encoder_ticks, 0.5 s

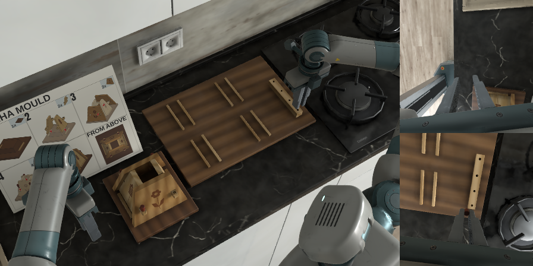R joints 107 71 -93 118 -79 98 -123, 484 -413 95, 1 1 -100, -17 -98 -1, 11. L joints -43 133 53 100 129 -97 -48, 508 330 207, -24 1 -97, 97 0 -24, 33. Torso joints 640. Base. Camera -41 471 1430, 40 -36 -84, -66 -75 1
3267,2861,988,3391,1147,3168,651,11,1563,3565,2651,3187,3516,949,1503,33,640,0,0,2048

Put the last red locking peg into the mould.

3323,2692,1014,3442,1248,3160,878,0,1563,3565,2651,3187,3516,949,1503,33,640,0,0,2048
